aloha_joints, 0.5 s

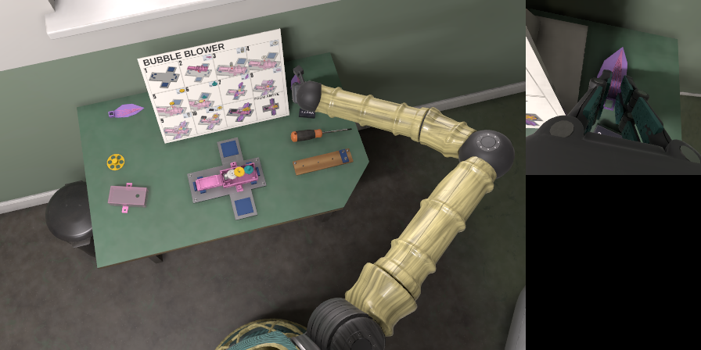R joints 120 81 40 106 52 54 74, 711 -663 797, 48 -31 -82, -54 -84 0, 17. Torso joints 581. Base. Camera 155 -78 2141, 28 -21 -94, -61 -79 0
[2.094, 1.422, 0.704, 1.853, 0.913, 0.943, 1.283, 0.15, 0.581, 0.000, 0.000, 0.000]

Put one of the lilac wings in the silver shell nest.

[2.225, 1.562, 0.757, 2.004, 0.938, 1.140, 1.185, 0.08, 0.581, 0.000, 0.000, 0.000]
